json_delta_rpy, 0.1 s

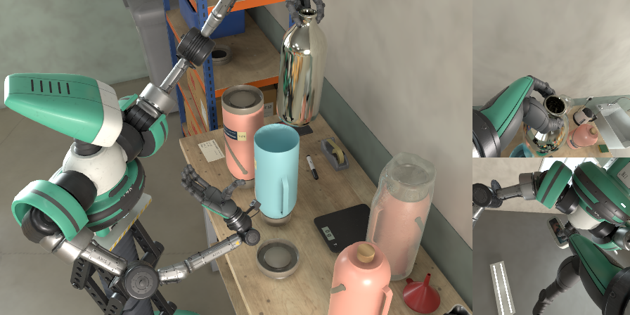R 334 110 1389, -2 8 100, -100 -4 -2, 96, tips 15 -36 106, 21 130 107, 4 131 108, -13 131 104, -30 124 85. L 475 440 1713, 58 -52 -63, -66 -75 2, 42, tips 16 -9 124, 25 -63 126, 7 -68 125, -11 -43 56, -22 -42 51. Camera 890 -788 2393, -35 65 -67, 90 44 -4

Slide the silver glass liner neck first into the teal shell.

{"left": {"position": {"x": -6.5, "y": -16.3, "z": 4.4}, "rotation": {"roll": 0.0, "pitch": 0.3, "yaw": -1.8}, "grip": 0.29, "index": {"index_x": 0.1, "index_y": 0.6, "index_z": -1.7}}}
